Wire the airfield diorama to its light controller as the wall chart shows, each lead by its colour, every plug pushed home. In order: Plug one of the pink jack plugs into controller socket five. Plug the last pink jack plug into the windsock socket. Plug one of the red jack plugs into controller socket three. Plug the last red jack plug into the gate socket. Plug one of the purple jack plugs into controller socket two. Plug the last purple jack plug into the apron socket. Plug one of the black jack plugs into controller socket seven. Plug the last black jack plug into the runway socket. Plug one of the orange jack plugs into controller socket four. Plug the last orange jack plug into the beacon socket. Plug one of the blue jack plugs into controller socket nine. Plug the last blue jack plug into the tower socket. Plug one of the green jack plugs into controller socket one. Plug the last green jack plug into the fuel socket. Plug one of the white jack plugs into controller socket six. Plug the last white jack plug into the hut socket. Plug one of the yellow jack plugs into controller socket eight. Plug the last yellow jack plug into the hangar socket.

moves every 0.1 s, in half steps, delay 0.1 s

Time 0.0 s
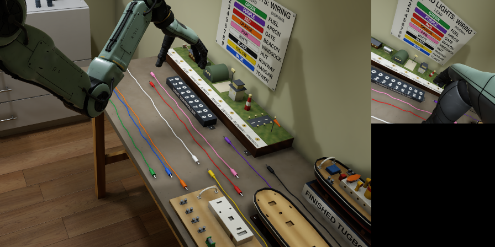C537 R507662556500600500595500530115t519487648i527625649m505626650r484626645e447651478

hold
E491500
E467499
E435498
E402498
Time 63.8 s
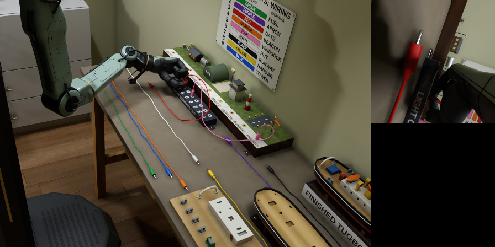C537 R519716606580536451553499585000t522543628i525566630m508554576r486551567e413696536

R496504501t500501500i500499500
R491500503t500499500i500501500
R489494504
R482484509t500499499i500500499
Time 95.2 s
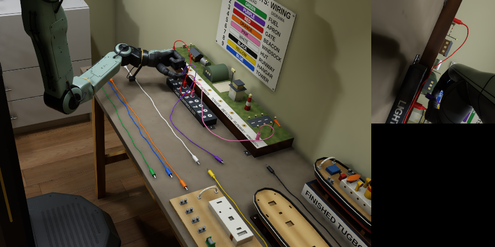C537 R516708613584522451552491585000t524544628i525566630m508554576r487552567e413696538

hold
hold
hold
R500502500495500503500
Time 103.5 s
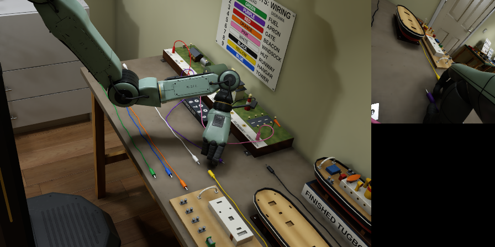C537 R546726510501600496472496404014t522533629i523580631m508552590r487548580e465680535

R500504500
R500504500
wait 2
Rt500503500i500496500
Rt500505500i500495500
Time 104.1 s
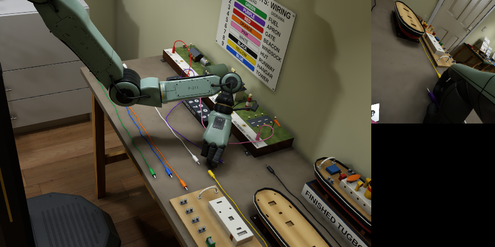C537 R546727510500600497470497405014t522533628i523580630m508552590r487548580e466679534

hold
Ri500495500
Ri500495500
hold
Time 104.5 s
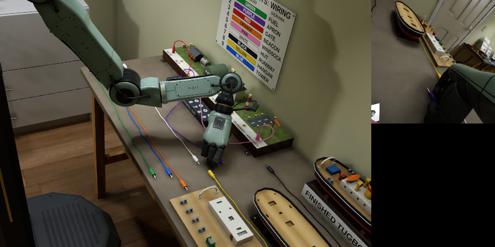C537 R546727510500600497470497405006t522538628i524573630m508552590r487548580e466679534

Rt500502500i500496500
Rt500503501i500496501
Ri500496501
Rt500499500i500500501
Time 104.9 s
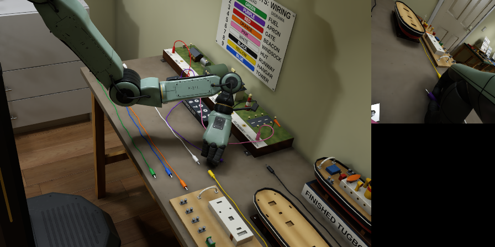C537 R546727510500600497470497405002t522539629i524570631m508552590r487548580e466679534

Rt501505497i501495497m500500498r500500499
Rt502512494i502489493m500499496r500500496
Rt502517491i503485490
Ri503487493m500500496r500500496
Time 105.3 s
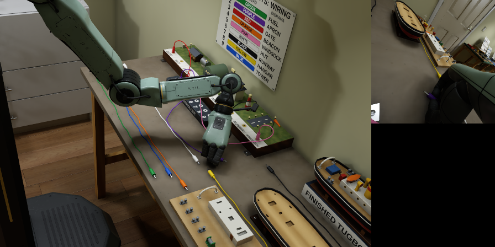C537 R546728510500600497470497405000t522542627i525566629m508552587r487548577e466679534

R498498500t503516493i503486493m500500496r500500497
R500492500i500486493m500500496r500500497
R500484500498498500500i500485492m500500496r500500497
R500476500497494495500m500500496r500501497
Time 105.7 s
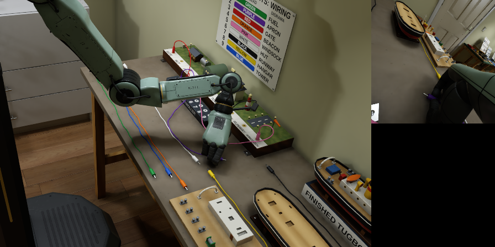C537 R546726510500600496471496404000t520543627i525566630m508552582r487548573e466679534

R501462504497486493500
R503442509495478493500t505516492m500500497r500501497
R508426515496468497500
R512418526497454506500m500501498r500501498
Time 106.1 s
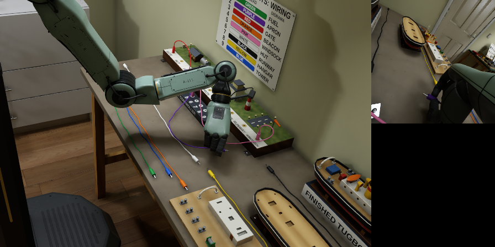C537 R547714512505600494487495401000t521543627i525566630m508552578r487550569e461682536

R510418538497444516500
R504426547496438522500i503485490m500502499r500502499
R501436555494434523500
R496448558490434525500
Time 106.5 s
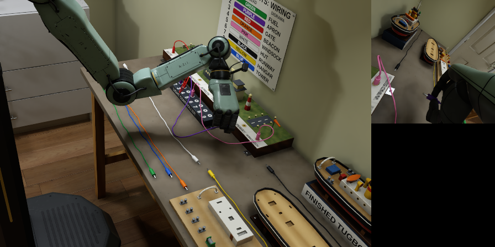C537 R548697521494599491535493406000t521543627i526566630m508554576r487552568e461681539

R496460560486432526500
R497468564484430524500
R497476566483430519500
R497482568479430515500
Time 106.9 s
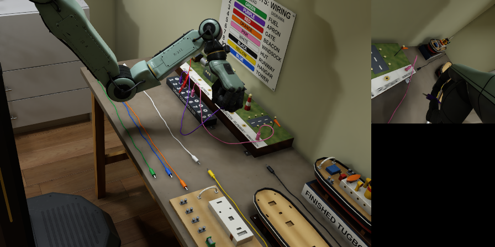C537 R547690533486596475574493433000t521543627i526566630m508554576r487552568e460681544

R497486568478430512500
R497490568476430508500
R496492570475428504500
R494494570475428502500
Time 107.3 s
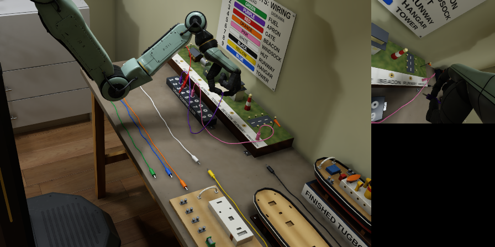C537 R547686548498588452598493483000t521543627i526566630m508554576r487552568e453684548

R496498570476428498500
R496500570479428494500
R494502570479426490500t506516493m500500499
R494504570482426487500
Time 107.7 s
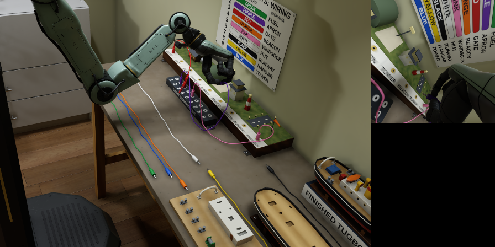C537 R547685565535575444588493546000t521543627i526566630m508554576r487552568e440690546

R496504570484428485500
R497506568487428484500
R495508564491430482500
R496510558495438481500
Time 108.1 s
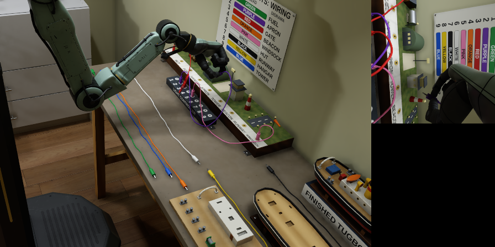C537 R548685580566564461555493583000t522543628i526566630m508554576r487552568e433693542

R497510554497442483500
R498516550496446485500
R498522546498448486500
R499528544502452486500
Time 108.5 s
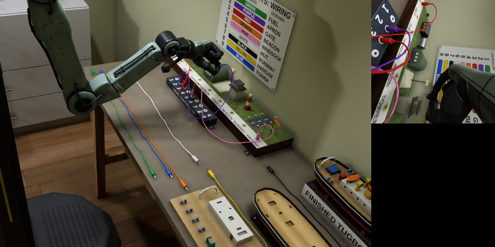C537 R548687594584553492514492599000t522543628i526566630m508554576r487552568e428694538

R500546538504458488500
R499566530504466490500
R501568516503480494500
R501560504
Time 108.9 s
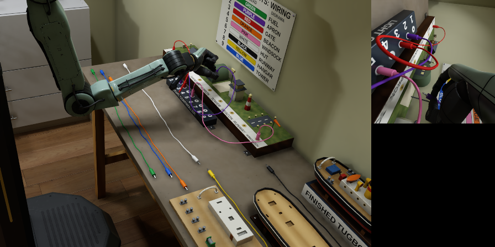C537 R548699603588545518484491598000t522543628i526566630m508554576r487552568e427695535

R500544500
R498528498500500500500
R498514498t502517491i502483490
hold
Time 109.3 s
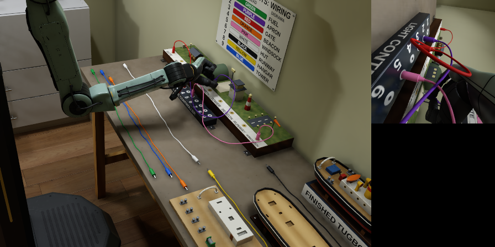C537 R548706603588545518484491598000t522543628i526566630m508554576r487552568e425695535

hold
hold
R502500500
R502506502500500498500
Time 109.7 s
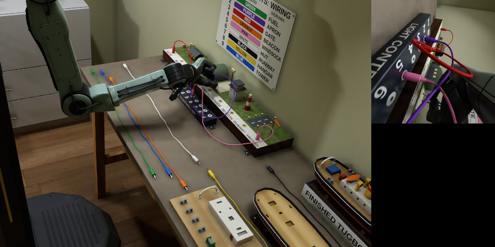C537 R548706603588545518484491598000t520543628i525566631m508554576r487552568e425695535

R502510502501500496500
R500512502
R500512500
R500510500
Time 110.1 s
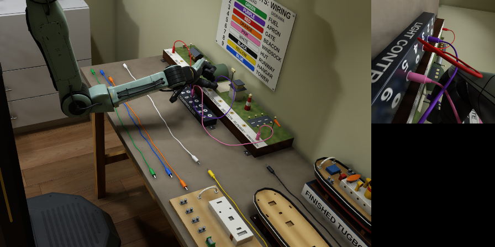C537 R548709603588543518484491598000t520543628i525566631m508554576r487552568e425695535

R498508500500500498500
R498506500
R496506499
R496508497
